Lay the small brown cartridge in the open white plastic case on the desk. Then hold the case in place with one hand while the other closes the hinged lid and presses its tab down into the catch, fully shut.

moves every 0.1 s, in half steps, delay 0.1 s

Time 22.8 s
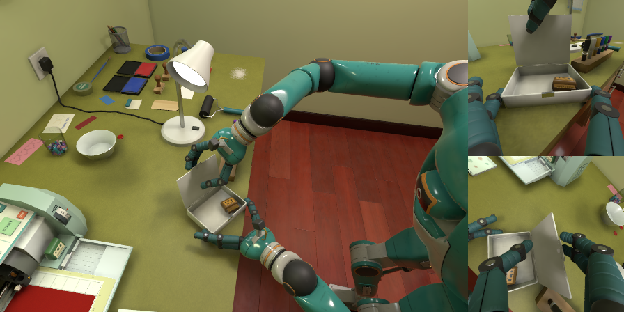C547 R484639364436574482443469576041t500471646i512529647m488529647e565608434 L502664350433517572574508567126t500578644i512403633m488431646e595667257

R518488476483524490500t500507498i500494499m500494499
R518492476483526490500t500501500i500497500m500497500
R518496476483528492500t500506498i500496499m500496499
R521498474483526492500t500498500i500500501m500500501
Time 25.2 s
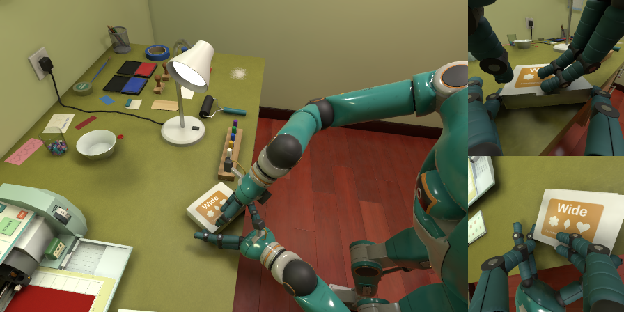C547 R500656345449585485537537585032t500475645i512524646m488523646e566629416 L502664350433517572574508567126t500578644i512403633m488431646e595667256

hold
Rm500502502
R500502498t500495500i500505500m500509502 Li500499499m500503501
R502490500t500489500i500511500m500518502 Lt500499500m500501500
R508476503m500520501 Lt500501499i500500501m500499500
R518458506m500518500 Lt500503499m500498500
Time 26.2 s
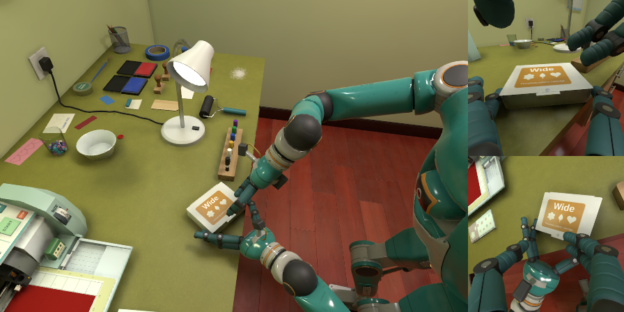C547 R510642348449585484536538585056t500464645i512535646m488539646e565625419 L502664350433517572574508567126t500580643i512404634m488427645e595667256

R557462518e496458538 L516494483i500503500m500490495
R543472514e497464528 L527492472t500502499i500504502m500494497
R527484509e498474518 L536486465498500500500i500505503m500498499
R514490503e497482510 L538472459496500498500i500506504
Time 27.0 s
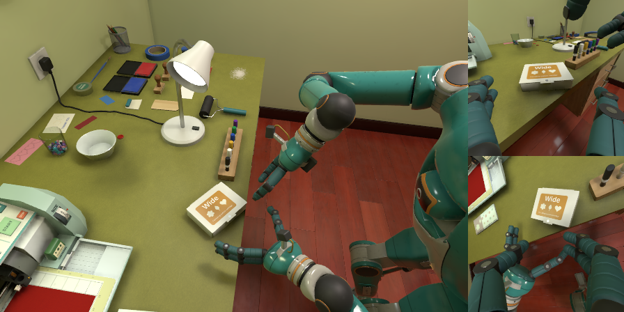C547 R522634352449585485536537585054t500464645i512535646m488536647e565615428 L515654337434524571574508566126t500585640i512415640m488416641e603665245

L511480485494500495500
L505490492i500501500
L502496498
hold
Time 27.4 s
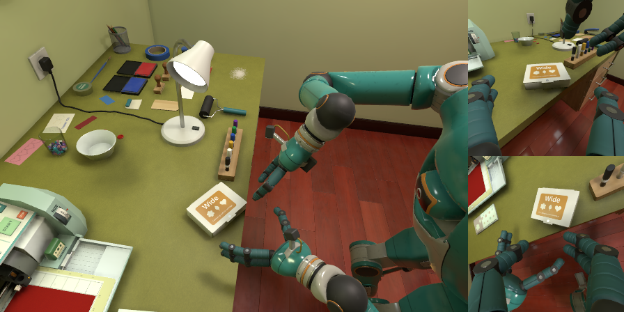C547 R522634352449585485536537585054t500464645i512535646m488536647e564615428 L517651334435528570574508566126t500585640i512416641m488416641e602663241

hold
hold
hold
hold
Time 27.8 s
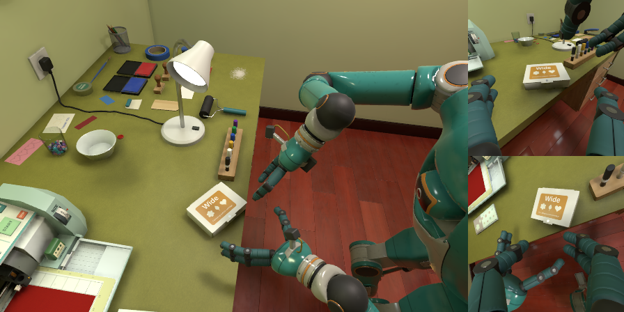C547 R522634352449585485536537585054t500464645i512535646m488536647e564615428 L517650334435528570575508566126t500585640i512416641m488416641e602663241

hold
hold
hold
hold
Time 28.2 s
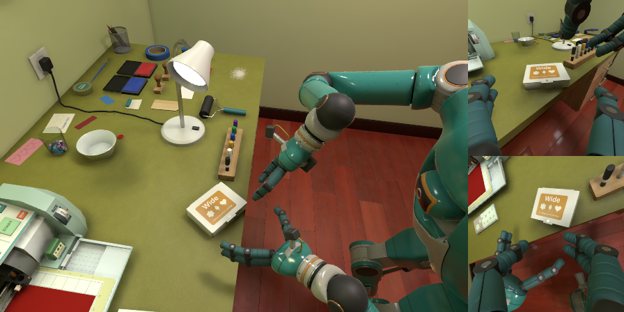C547 R522634352449585485536537585054t500464645i512535646m488536647e564615428 L517650334435528570575508566126t500585640i512416641m488416641e602663242

done
